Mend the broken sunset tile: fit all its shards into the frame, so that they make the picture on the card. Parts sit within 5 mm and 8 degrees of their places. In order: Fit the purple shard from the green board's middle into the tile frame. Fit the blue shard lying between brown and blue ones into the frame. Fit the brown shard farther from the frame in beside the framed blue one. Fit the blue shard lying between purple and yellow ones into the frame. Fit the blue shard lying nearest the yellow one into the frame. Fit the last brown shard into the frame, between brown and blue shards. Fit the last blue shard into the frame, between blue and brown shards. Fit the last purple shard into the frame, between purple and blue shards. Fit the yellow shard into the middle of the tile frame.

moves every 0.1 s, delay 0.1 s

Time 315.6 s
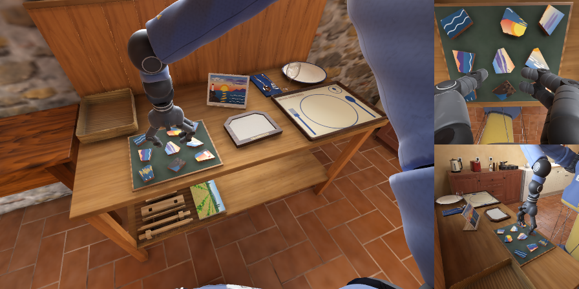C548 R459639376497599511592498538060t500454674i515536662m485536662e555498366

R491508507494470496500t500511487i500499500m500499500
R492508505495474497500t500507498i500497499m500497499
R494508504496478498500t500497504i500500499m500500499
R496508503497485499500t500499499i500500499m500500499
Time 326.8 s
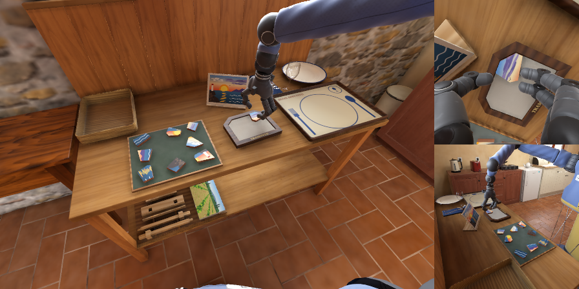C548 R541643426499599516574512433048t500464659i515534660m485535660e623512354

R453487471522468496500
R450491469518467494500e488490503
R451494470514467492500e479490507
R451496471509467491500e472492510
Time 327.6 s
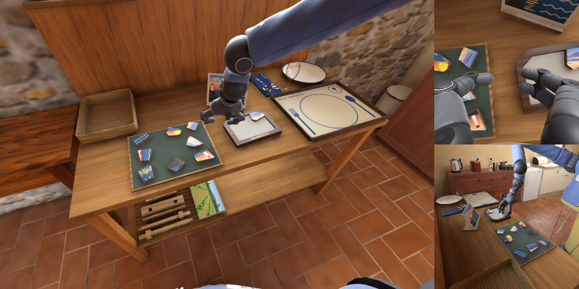C548 R499639402486591540595501530048t500464659i515534660m485535660e599501361

R451508475484467485500e440496514
R456510478482471486500e439501513
R463510482482476488500e442505511
R475510487486483492500e455508508
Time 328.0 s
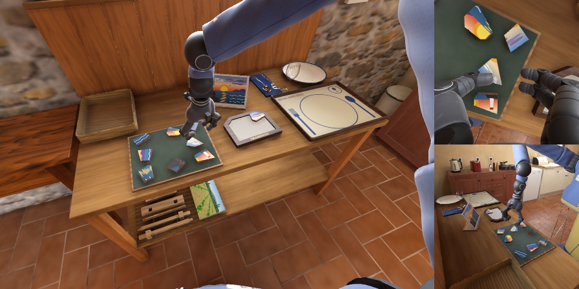C548 R480644391494599513571495570048t500464659i515534660m485535660e572500366

R485509492491490495500
R494505496495495498500
R498501498
hold
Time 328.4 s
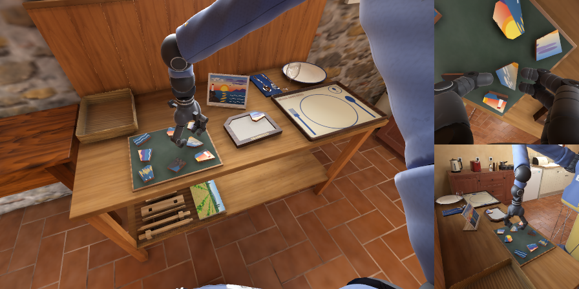C548 R475648388500600500560500580048t500464659i515534660m485535660e565501367

hold
R499503500
R500507500500501499500
R500509500
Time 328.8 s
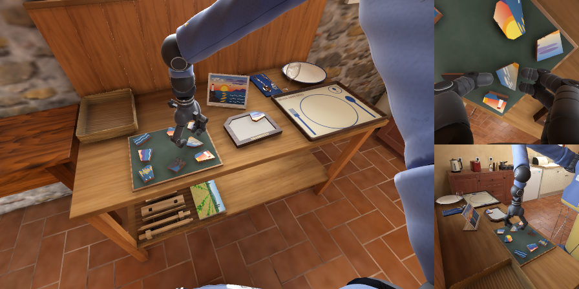C548 R475649388500600500560500580048t500464659i515534660m485535660e564503368

R500509500
R500507499
R500504499
hold
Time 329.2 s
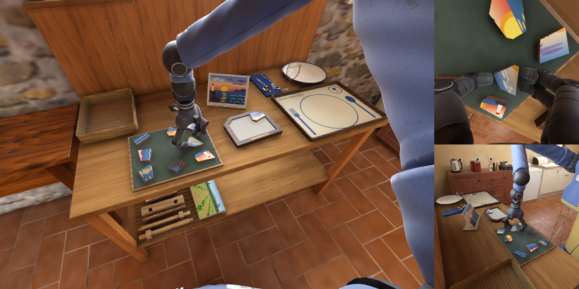C548 R475653388501600500561500580048t500464659i515534660m485535660e563505369

hold
Rt500504500i500496500m500496500
Rt500505500i500495500m500495500
Rt500504500i500495500m500495500
Rt500505500i500495500m500495500
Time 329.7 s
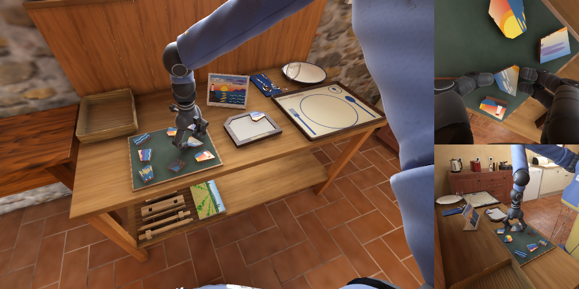C548 R475653388501600500561500580042t500467659i515531660m485531660e563505369

R499499499t500501500i500499500m500499500
Rt500503499i500498499m500498499
Rt500505498i500496498m500496498
Rt500507497i500494498m500495498
hold
Ri500494498m500494498
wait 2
R499498499
R499495499
R499491499
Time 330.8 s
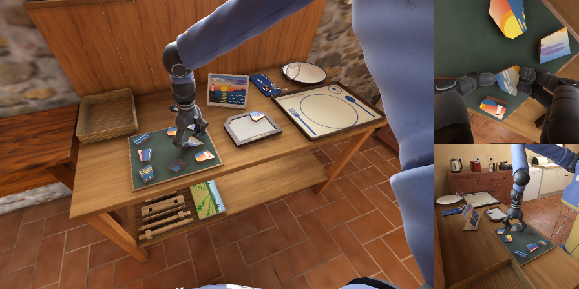C548 R475653388501600500561500580041t500468659i515531660m485530660e563505369

R500488499500501500500
R503485501500505500500
R507484504500510500500
R514487508500520500500
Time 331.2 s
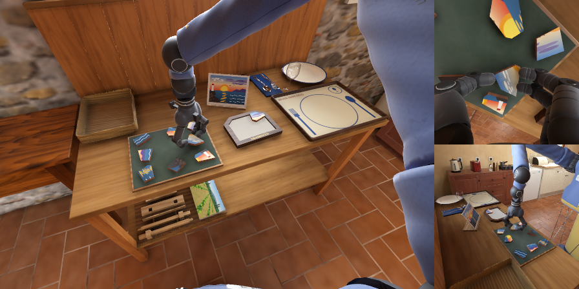C548 R476648389500600500565500576041t500468659i515531660m485530660e567502367

R520490512500529500500
R528492517500538500500e529509500
R532494520500545499500e533509499
R533495520500547499500
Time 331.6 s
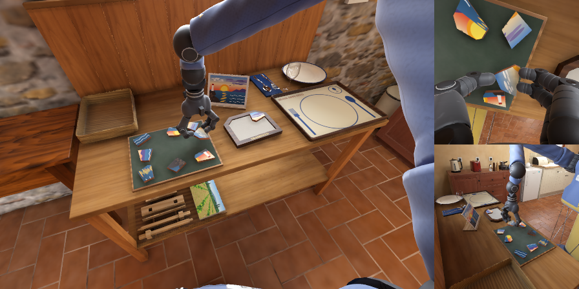C548 R486644395500600500593500536041t500468659i515531660m485530660e580505367

R533496520500547499500
R534497520500547499500
R534499520500547499500e530516498
R533499520501547500500e528515497
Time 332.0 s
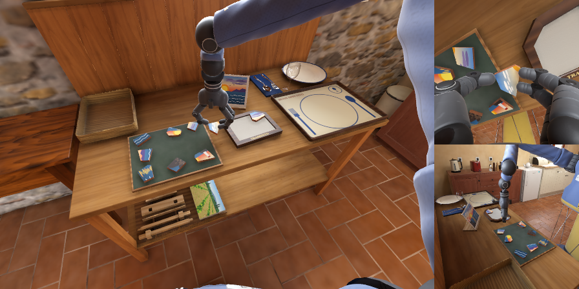C548 R502643405500600499594500465041t500468659i515531660m485530660e594511366

R533499520501548499500e528517497
R534501520500548499500e526518497
R533502520500546500500e523517497
R529502518500541500500e519515497
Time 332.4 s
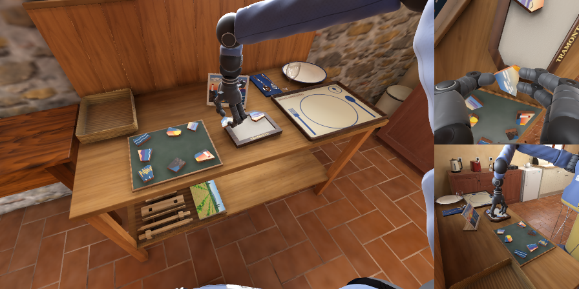C548 R517643414500600500547500412041t500468659i515531660m485530660e606518364

R524504514500534499500
R516506509501523499500
R509506505501514499500
R503503501
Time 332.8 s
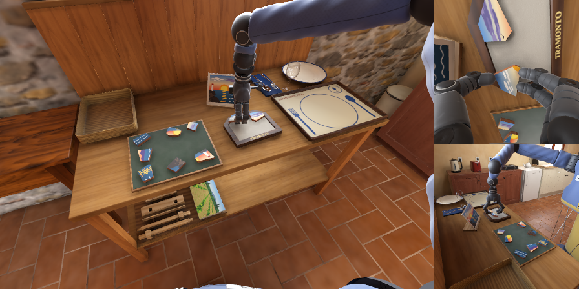C548 R526646420500600500503500400041t500468659i515531660m485530660e611523363

R500500500500501500500
R499498499
hold
hold
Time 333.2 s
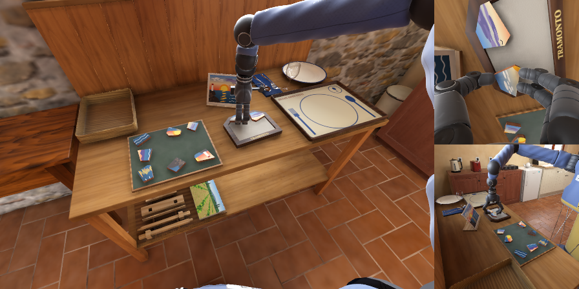C548 R527647420500600500500500400041t500468659i515531660m485530660e611523363

hold
R498498499
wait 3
R499500499
R499502499500501500500
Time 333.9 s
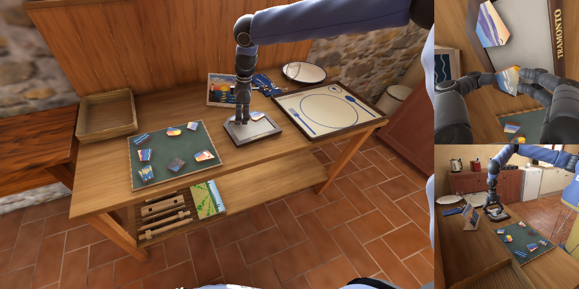C548 R527647420500600500500500400041t500468659i515531660m485530660e611523364

R499504499
R499505499
R499505499
R499505499
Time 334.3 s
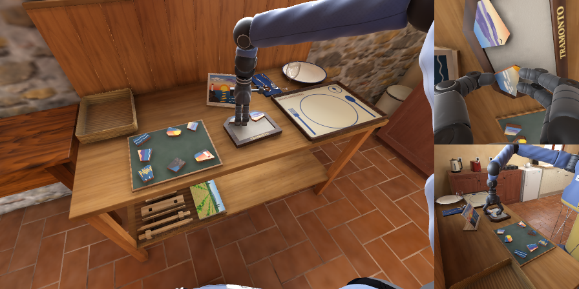C548 R526649420500600500500500400041t500468659i515531660m485530660e611525364

R499504500
R498502500
R498500500
hold
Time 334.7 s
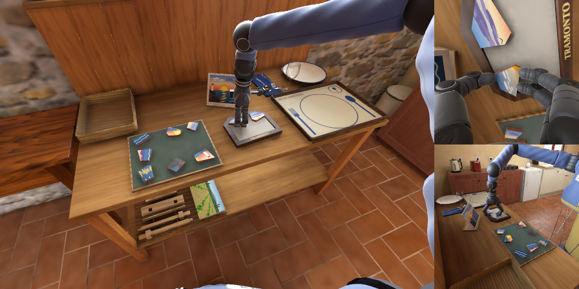C548 R526651420500600500500500400041t500468659i515531660m485530660e610526364

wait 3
R499499499t500504498i500497499m500497499
Rt500499500i500499500m500499500
Rt500498500i500502500m500502500
Rt500497500i500503500m500503500
Rt500497500i500504500m500504500
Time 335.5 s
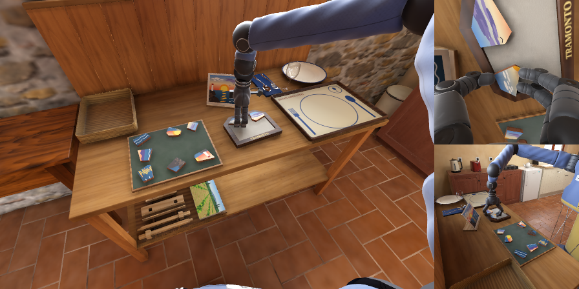C548 R526652421500600500500500400042t500466659i515531660m485531660e610526365

Ri500502500
Rm500501500
Rt500500499
hold
Rt500501500
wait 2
R499496499
R499493499
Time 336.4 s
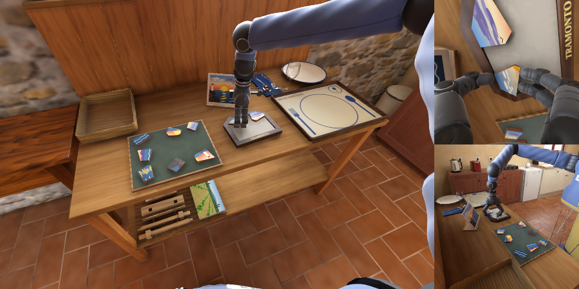C548 R526651420500600500500500400047t500465659i515534661m485534661e610526364

R499490499
R499488498501501500500t500499501i500501500m500501500
R495487495504504501500t500501500i500499500m500499500
R490487489508508502500t500501500
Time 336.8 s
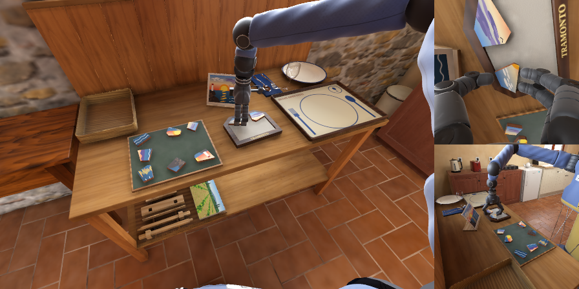C548 R526648420500600501498501400047t500465659i515534661m485534661e612524363

R482486480514517505500e518497491
R475486472518524508500
R471487468517527512500
R469490467515529515500
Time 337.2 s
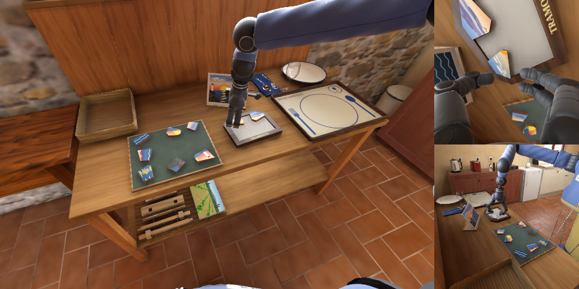C548 R517642412495597524469521407045t500466659i515533661m485533661e619523360

R468492467512529517500
R467494467507528518500
R466496466503528519500
R465497466498529520500
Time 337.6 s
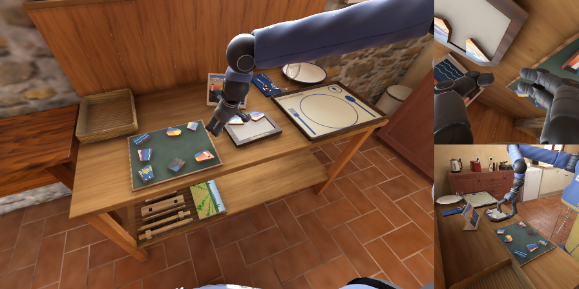C548 R503639398486589543428520434045t500466659i515533661m485533661e616528363

R465498466494529520500
R465500466491529518500
R464502466487529515500
R464503467483530512500
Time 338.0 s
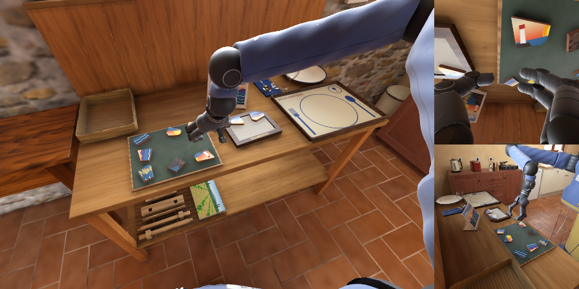C548 R487639383480588543404492472045t500466659i515533661m485533660e603531369

R463506466479532508500
R462508466476533504500e447490511
R464510468476531499500e441475507
R467510471478529494500e439471504
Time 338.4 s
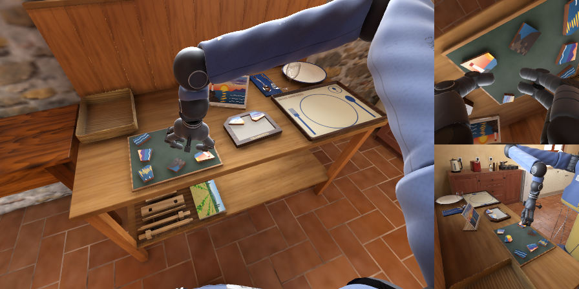C548 R472642368487597522405482525045t500466659i515533661m485533660e579526373

R475510479482522493500e448483501
R484510487488514494500e469499502
R493507493493507496500
hold
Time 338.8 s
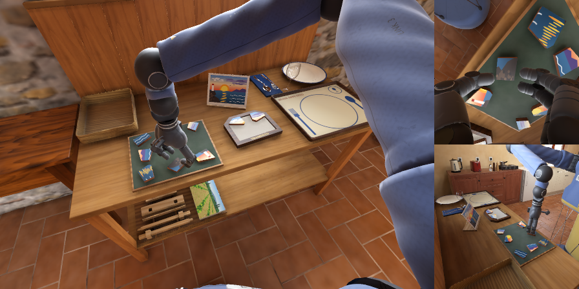C548 R464648360500600501416499554045t500466659i515533661m485533660e563523374

hold
hold
R498503500
R498507500
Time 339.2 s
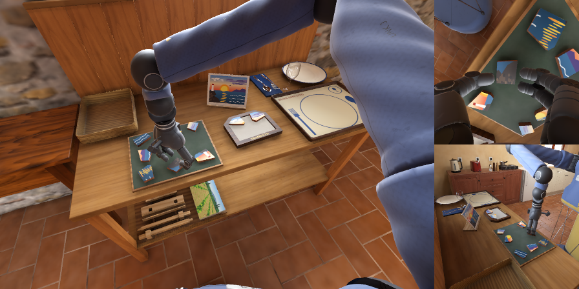C548 R463648359501600500416501554045t500466659i515533661m485533661e562524374

R499509500
R500508499
R500507499
R499504499
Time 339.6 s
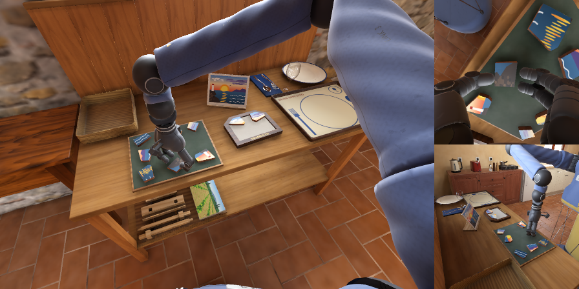C548 R463652360501600500416501554045t500466659i515533661m485533660e561527375

R499502499
hold
hold
Rt500506500i500495500m500495500
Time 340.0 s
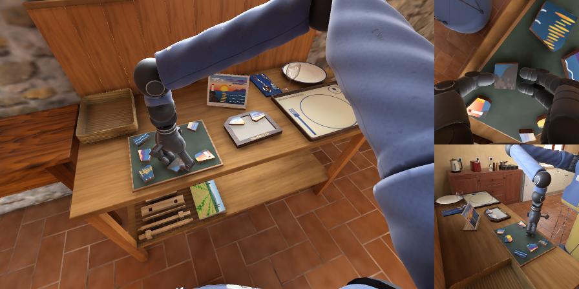C548 R463653360501600500416501554045t500466659i515533661m485533660e561527375

Rt500507500
Ri500494500m500495500
Rt500504500i500494500m500495500
Rt500499499i500499499m500499499
